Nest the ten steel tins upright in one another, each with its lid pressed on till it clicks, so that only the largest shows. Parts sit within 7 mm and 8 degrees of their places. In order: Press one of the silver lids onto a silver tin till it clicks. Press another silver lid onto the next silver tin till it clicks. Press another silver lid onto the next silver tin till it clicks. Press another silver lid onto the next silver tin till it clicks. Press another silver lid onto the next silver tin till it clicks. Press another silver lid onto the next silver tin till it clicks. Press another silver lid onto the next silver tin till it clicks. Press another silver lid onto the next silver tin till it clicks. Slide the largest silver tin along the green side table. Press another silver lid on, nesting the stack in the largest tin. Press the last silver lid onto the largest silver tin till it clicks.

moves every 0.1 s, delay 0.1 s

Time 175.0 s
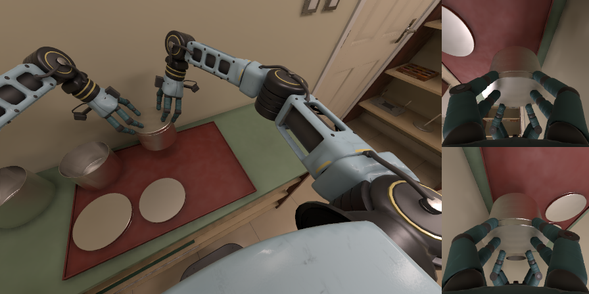C551 R451588359460590480545499410052t519465631i519534631m481534631r481466631e535550324 L426588346538591518456500590053t519535631i519466630m481466631r481534632e405543259

R485476490 L501476499
R488484491t497504500 L505485499
L508490500
R493494492500499502500
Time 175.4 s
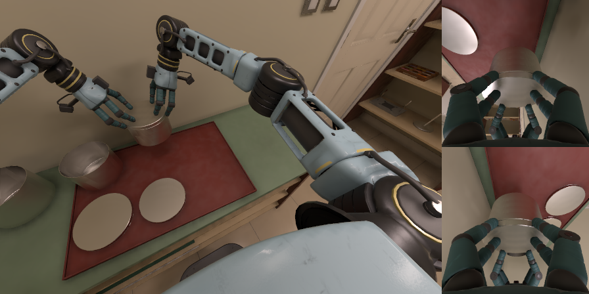C551 R449583358460590480544500410052t519466631i519534631m481534631r481466631e532547323 L424583346538591518456500590053t519535631i519466631m481466631r481534632e406541258

L510496500502502498500t497494499
hold
hold
Lt497494500
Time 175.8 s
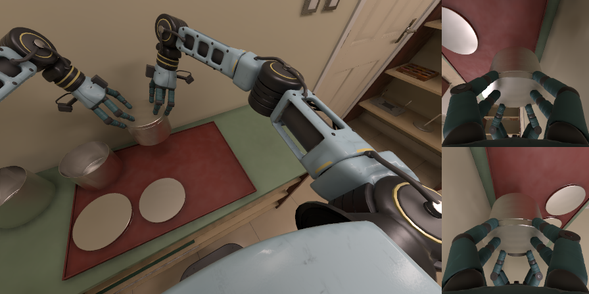C551 R449583358460590481544500410052t518466631i519534631m481534631r481466631e532547323 L424583346538591519456500590053t519535631i519466631m481466631r481534632e406541258

Li500509499 B500503500
B500512500
B500524500
Rt498504500 B500537500
B500548501
